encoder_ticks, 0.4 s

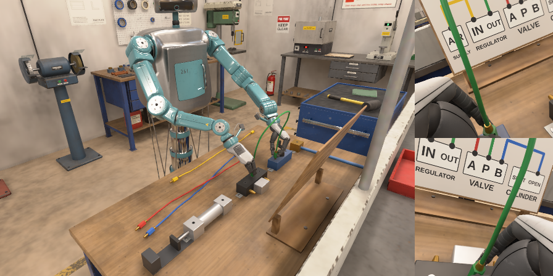R joints 41 15 -45 59 9 -44 72, 628 -160 71, 20 33 -92, 90 -43 4, 3, tips 15 34 124, 16 59 126, 7 45 62. L joints 55 3 -62 36 41 -31 45, 631 34 75, 2 -39 -92, -100 -4 -1, 2, tips 18 -34 124, 17 -58 126, 7 -44 63. Torso joints 438. Base. Camera 1094 -918 653, -62 66 -44, 74 68 -2
2519,2219,1541,2715,2156,1548,2873,3,15,34,124,16,59,126,7,45,62,2676,2082,1346,2461,2513,1695,2560,2,18,-34,124,17,-58,126,7,-44,63,438,0,0,2048

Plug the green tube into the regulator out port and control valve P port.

2519,2218,1540,2712,2156,1548,2872,0,18,52,118,19,41,119,7,45,63,2672,2073,1345,2436,2521,1705,2545,0,20,-59,114,20,-33,115,6,-45,63,438,0,0,2048
